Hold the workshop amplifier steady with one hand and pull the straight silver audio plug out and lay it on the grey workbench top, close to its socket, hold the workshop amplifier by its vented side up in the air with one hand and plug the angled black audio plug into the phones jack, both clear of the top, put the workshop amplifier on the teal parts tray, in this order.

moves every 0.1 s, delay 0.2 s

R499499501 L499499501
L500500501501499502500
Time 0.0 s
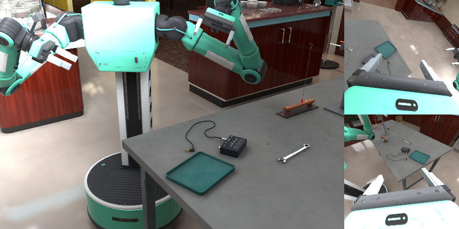C525 R420588536588548504509492401110e332622592 L535576565466548419407467519110e594628638

L500501499503498506500
L501503497507496513500
L502506495511494519500
R500500502 L503508494515492525500
R501500502 L504509492518491530500
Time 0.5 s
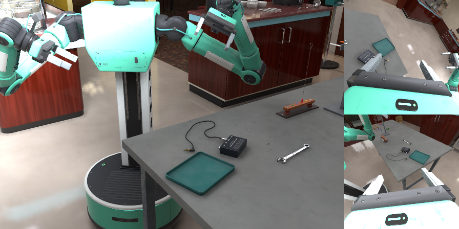C525 R420588536588548504509492401110e332622592 L536578563462550422414449509110e593630638

R505503502 L504510491520490531500
R511506502500501500500 L504511491521489529500
R511505502e498498500 L503508494516492521500
Re485485502 L501502499507496509500
Re477476504
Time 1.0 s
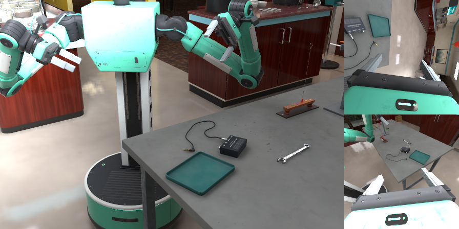C525 R424590536588548503508492401110e333623592 L538584559449552432450417473110e591633638

Re477474505
Re479473505 L499499501500500500500
R500500501500501500460e482474505 L500500500501500501500
R509505501500501500460e493486501 L502504497508496510500
R521512503500502500460e504497496 L503508494518492520500
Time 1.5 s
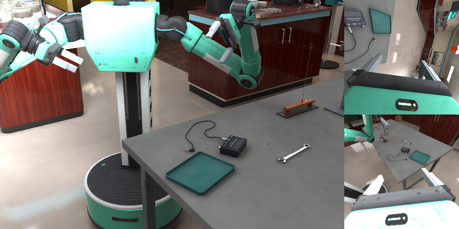C525 R425590537588548503507492401109e321608595 L539584558448553433455416469110e590634638

R529517503501502501460e511505493 L505511492525489525500
R531517503501502501461 L505512491527488525500
R532517504500503501500 L505513491528488524500
R531517504500503500500 L505513492528488523500
R531517504501503500500 L505513492529487521500
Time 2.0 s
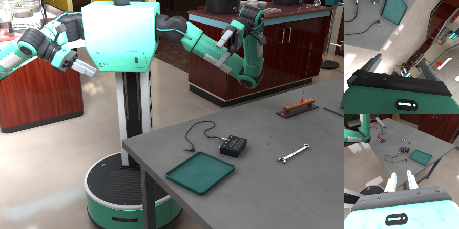C525 R440599538587549500503494400030e326610591 L541591553436555446501430428110e591633638

R532518504501503501500 L505513492530487519500
R532518504500503501500 L505514492531487518500
R531518504500503500500 L506515492532486517500
R531517504501502500500 L506515492532486515500
R531517504501502501500 L505516492532486513500
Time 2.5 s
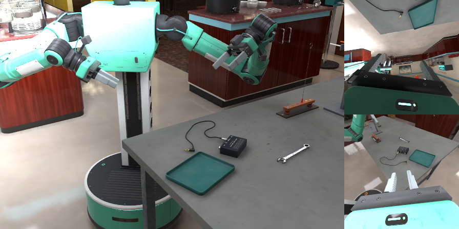C525 R458609539586550496498495400030e335613586 L545599548427557462539488409110e594628639

R531517503500503501500 L506517492533486512500
R531518504500503501500 L506517492534486511500e510474497
R531518504500503501500 L506517492533485509500
R532517504500503500500 L506518492534485507500
R531517504501503500500 L506519492534485506500
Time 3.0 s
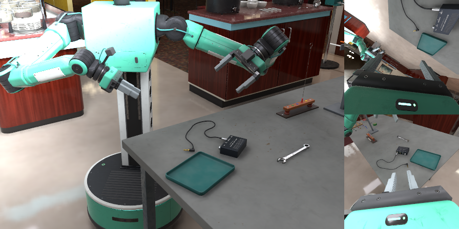C525 R476619541585552493494496400030e347616582 L548609543422560479557551436110e599616638

R531518504501503501500 L507519492534485504500
R531517503500503501500 L507520493534485503500
R531517504500502501500 L507520492534484501500
R531518504501502501500 L506521492533484499500
R532518504501503500500 L506522492533484498500
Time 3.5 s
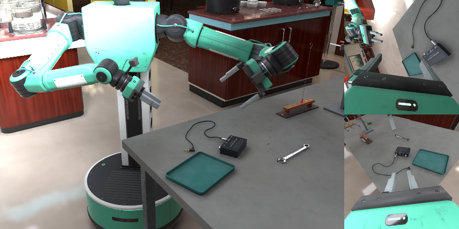C525 R494630542584553490489498401030e362619579 L553621538421562497562579499110e598610629

R531517504500503500500 L507522492533484497500
R531517504500503501500 L507522492533484495500
R531517504500503501500 L506523492530486494500
R531517504500503501500 L506523492528487493500
R531517504501503500500 L506523492524490493500e487500474
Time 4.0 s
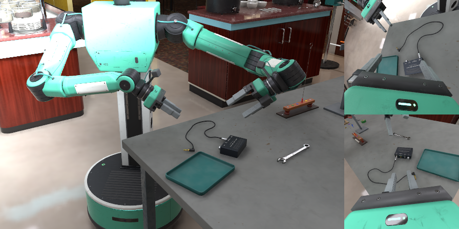C525 R512640544583555486484499401030e378623578 L557634533425564514558555561110e592614617

R531517504501503500500 L507524492521492492500e488494474
R531517504500503501500 L508524491518494492500e487491473
R531517504500503501500 L508524492516495492500e485493472
R528515504 L506521493514496492500e484495474
R524513503500502500500 L505518494512497492500e483496475
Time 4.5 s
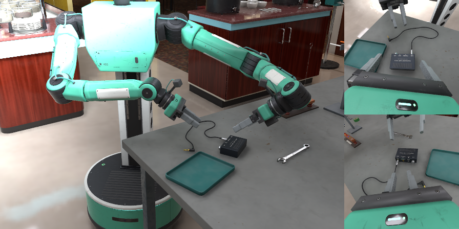C525 R530650545581556483479500402030e396626581 L561648527431566530552517584110e585611603

R517509503500502500500 L504513495508498494500e485497480
R511506503 L502509497505499496500e489495485
R505502502 L501504500502499498500
hold
hold
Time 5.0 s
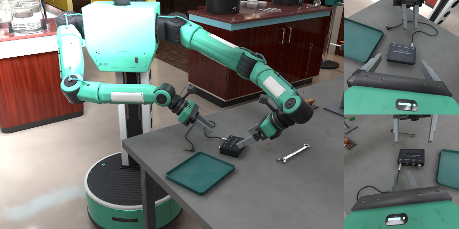C525 R539655546581556481477500403030e405628583 L564655524435567537550500587110e580609595

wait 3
L498498502
R498497502 L497497502
L498497502
hold
hold
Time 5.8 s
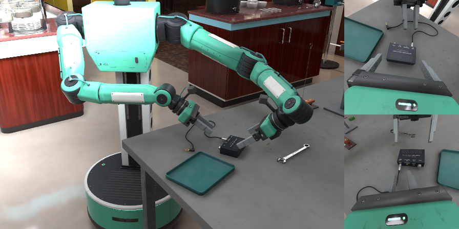C525 R539655546581556481477500403030e405628583 L563654525435567537550500587110e581609596

R500499501500500500489 L498499502
L496503504
L493509506501500500500
L491514506
L490516506
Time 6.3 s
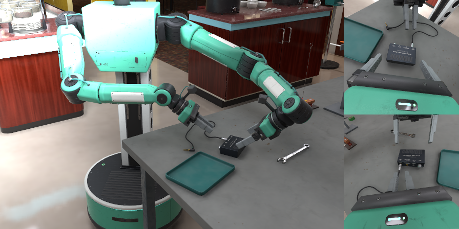C525 R539655546581556481477500403019e405628583 L562656525435567537550500587110e581610597

L491516506500500501500
L493513505
L495509504
L497504503
L498501502
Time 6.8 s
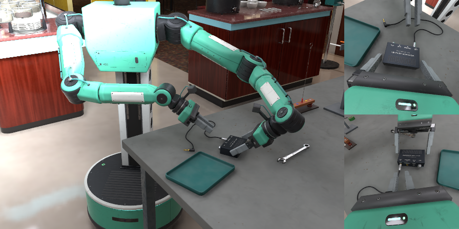C525 R539655546581556481477500403019e405628583 L558664528435566538550499587110e581614599

hold
L499499501500500499465
hold
hold
hold
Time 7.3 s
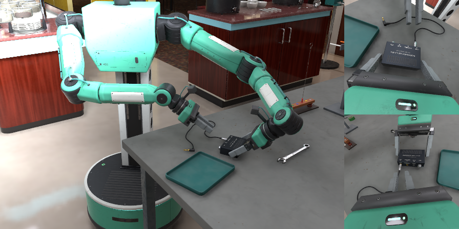C525 R539655546581556481477500403019e405628583 L558665528435566538550499587101e581614599

hold
R500500501 L497498503500497500500
R502502501 L495499505499493500500
R504504502 L494499507499490500500
R505505502 L492499508500487500500
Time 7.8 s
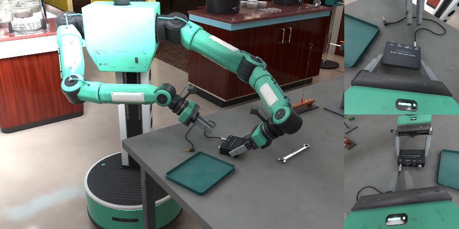C525 R540655546581556481477500403019e406628583 L557665529433566534545499589100e583614602

R505506501 L491499509499486501500
R505506501 L492499508499488501500
R504507501 L494499506500492500500
R504507501 L496499503500496500500
R503508500
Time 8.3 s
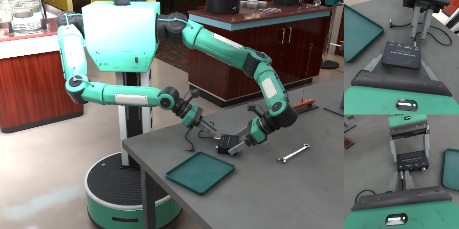C525 R543659546581556481477500403019e409629585 L554665532428566520525499597100e591613614

R502507500
R501506500
R501504501
hold
hold
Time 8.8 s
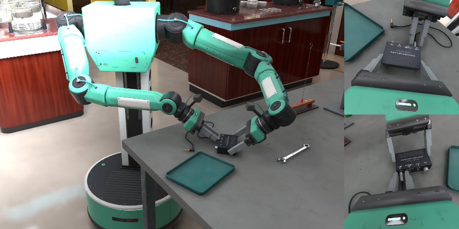C525 R544663545581556481477500403019e412630586 L553665532428566519524499597100e591613614

R499499501500500500481
hold
hold
hold
hold
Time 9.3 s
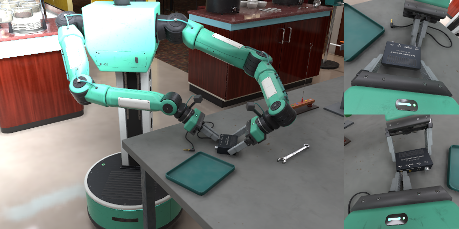C525 R545664545581556481477500403008e412630587 L553665532428566519524499597100e591613614

hold
R497499502
R494499502
R490499504
R486499505
R484499505
R484499505 L503499501
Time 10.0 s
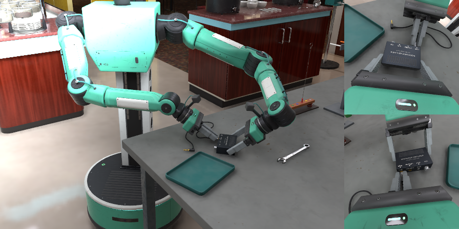C525 R542664546581556481477500403008e409631586 L553665533427566519524499597100e591613615

R486499506
R488499507
R492501508
R496502509 L500499501
R498502507
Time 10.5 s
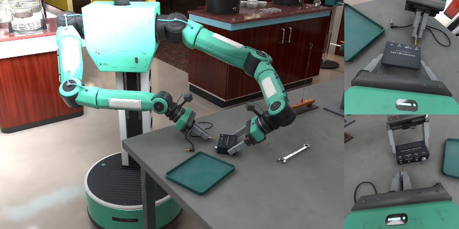C525 R535664549581556481477500403008e401633585 L553665532427566518524499597100e591613615

R498502504
hold
R500499501
hold
hold
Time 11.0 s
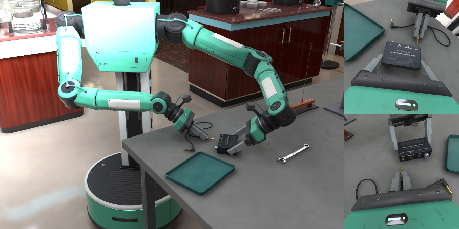C525 R535665551581556481477501403008e400635586 L553665532427566519524499597100e591613615

R499499501500500500513
hold
hold
hold
R499498501
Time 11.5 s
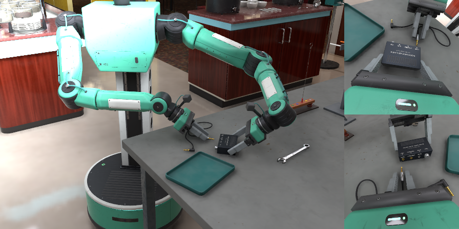C525 R535665551580556481477501403021e400635586 L553665532427566519524499597100e591613615

R499495501
R499492501
R499488501500501500500
R499485500500502500500
R497487497500506500500
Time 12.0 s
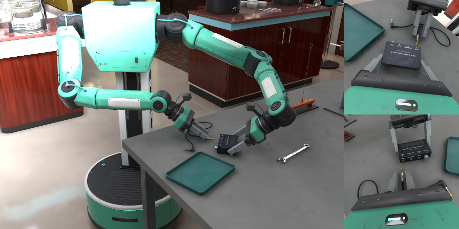C525 R535662551580556481477501403021e400634585 L553665532427566519524499597100e591613615

R494491494500510500500
R492495492500515499500
R490499490500518500500
R489501490500519500500
R489500489500519500500
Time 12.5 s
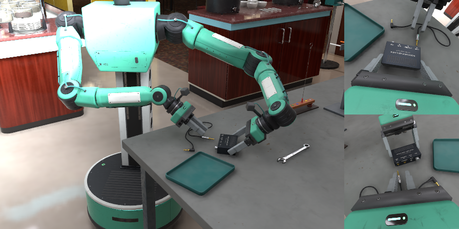C525 R532659547574557465456501410021e400637588 L553665532427566519524499597100e591613615

R489501489500520500500e509509509
R490500490499520500500e506488494
R489500490499519500500e502459474
R488499489500519500500e505447470
R486500488500520500500e511455480
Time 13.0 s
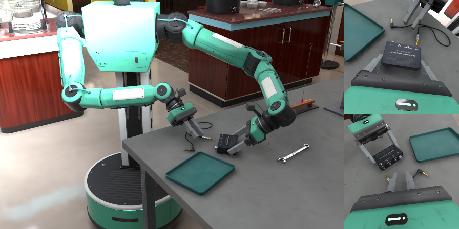C525 R526660541557556440427501431021e402634586 L553665532427566519524499597100e591613614

R487500490500519500500e515469490
R489499492500516500500e514481496
R492499495501512500500e513486498
R495499497501508500500e510489499
Re507491499
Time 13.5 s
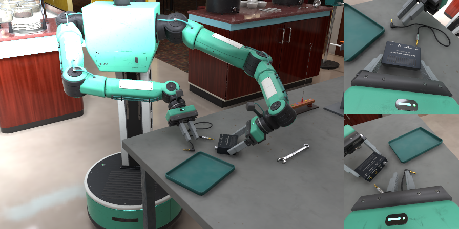C525 R520660535536557426410502457021e408618580 L553665532427566519524499597100e591613614

R499499501500501500500
hold
hold
hold
R501502498500500500497
R502506495
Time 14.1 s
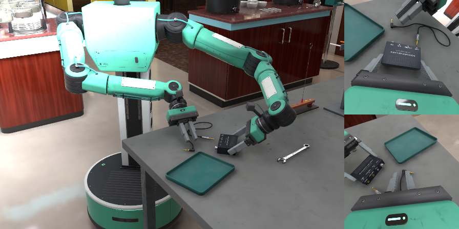C525 R520661535533557425408502461021e409615579 L553665532427566519524499597100e591613614

R502509495
R502509496
R501507497
R500504500
hold
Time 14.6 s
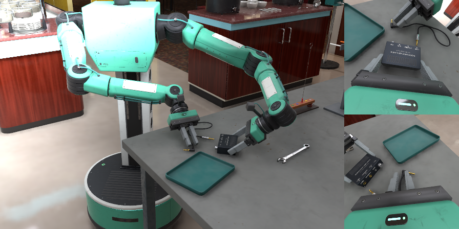C525 R521665532533557425408502461018e411617581 L553665532427566519524499597100e591613614

hold
R499499501500500500482
hold
hold
hold
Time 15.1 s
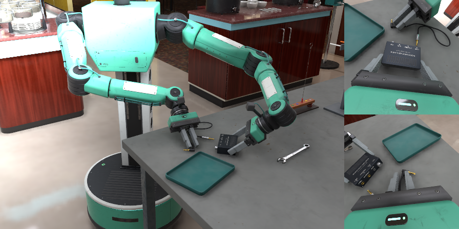C525 R521666532533557425408502461006e411618581 L553665532427566519524499597100e591613614

hold
R496499502500499500500
R491498504500497500500
R486498505500495500500
R482499506499494500500
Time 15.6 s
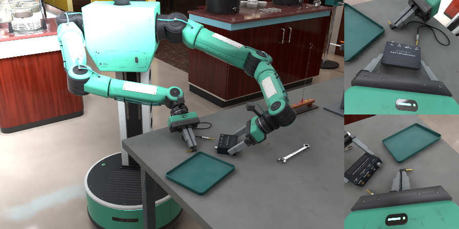C525 R520666532534557426409501459004e409618580 L553665532427566519524499597100e591613614

R481499507499494500500
R482499507500494500500e478495493
R486499506500495500500
R490499505500497500512
R494499503
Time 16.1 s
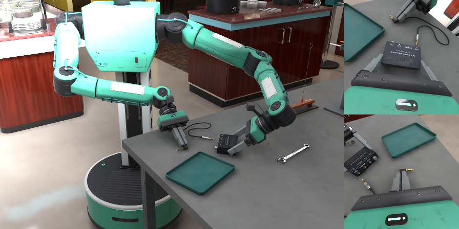C525 R511666536542557429414501450004e396616576 L553665532427566519524499597100e591613614

hold
hold
hold
hold
R500499500500503500500
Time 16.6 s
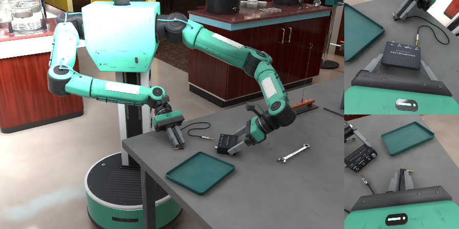C525 R509666536543557430414501448016e394616576 L553665532427566519524499597100e591613614

R500499499500507500500
R501498498500510500500e517501503
R501498497500513500500
R501499497500515500500e525499505
R501499497500514500500e526493504
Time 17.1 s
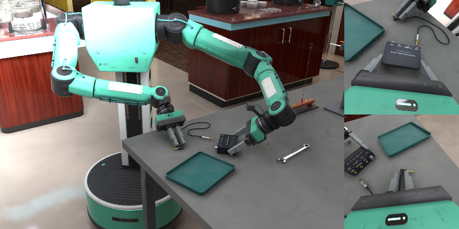C525 R510666535534557426409501459016e400617577 L553665532427566519524499597100e591613614

R501498498500511500500e521491503
R500498499500506500500e514492501
R499499500500503500500
R499499501
hold
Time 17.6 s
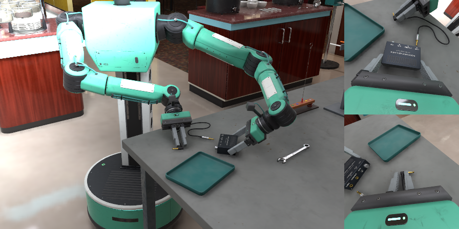C525 R510666533519558421403501477016e409613578 L553665532427566519524499597100e591613614

R499499501500500500484
hold
hold
hold
hold
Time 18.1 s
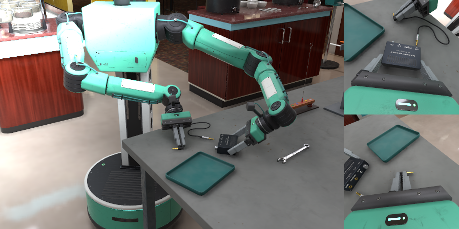C525 R510666533519558421403501478006e409614578 L553665532427566519524499597100e591613615

hold
R499496501
R499494501
R499491502500498500500
R498488503501496501500
R496487505504492502500 L499498501
R494487508506487503500 L499496501
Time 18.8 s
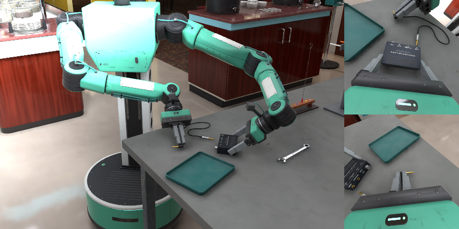C525 R510663534521558422403501475006e407611577 L553665532427566519524499597100e591613615

R492488510508481503500 L499491501
R490489513509476504500 L499485502
R489491514508474504500e467478491 L496482502500501500500
R490491515507473504500 L492480502500502501500
R490491514505472504500 L487482502500504501500
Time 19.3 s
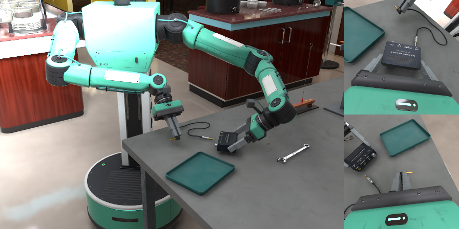C525 R506657540542570442419500441006e391602572 L553661533428567519525499597100e592611615

R490492513504472504500 L482486503500506501500
R490492513503473503500 L477490503500508500500
R490492513502472502500 L474492503500509500500
R491492512501472501500 L473493504500509501500e492501486
R491492511500473499500 L473493504500508501500e492501486
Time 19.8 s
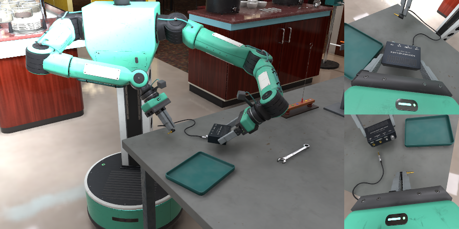C525 R501653547559576473459500409006e377591570 L543655534430566528536499593100e590612611

R491492512500473498500 L474493503500508500500e490504485
R491492511500472496500 L473493504501509500500e488507484
R491493511501472495500 L474493503501509500500
R492493512501472494500 L474493503500509500500
R493493511502472494500 L474493503500509501500
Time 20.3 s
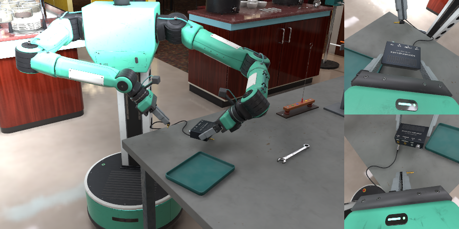C525 R497649551568573503504500400006e370592571 L530652535435566538550499587100e587613606

R493494510502472494500 L474493504500508501500
R495496509503473493500 L474493504500508500500
R496496507504474493500 L475493504500509500500
R497497506504476494500 L477494503500508500500
R498498504503480495500 L481495502500506500500
